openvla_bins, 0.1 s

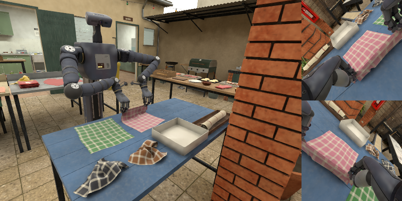R -194 71 1133, -8 93 36, 78 28 -56, 0, tips 14 50 120, 21 57 126, 2 56 126, -12 49 122, -27 51 109. L -46 33 1287, -8 93 36, -58 -34 74, 0, tips 15 -41 125, 22 -53 127, 4 -50 125, -13 -47 122, -28 -49 109. Base. Camera 529, 4 -95 -32

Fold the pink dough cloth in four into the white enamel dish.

133 126 122 130 127 132 0 128 128 128 128 128 128 128 128 128 128 128 128 128 128 128 133 127 123 132 127 130 0 128 128 128 128 128 128 128 128 128 128 128 128 128 128 128 128 128 128
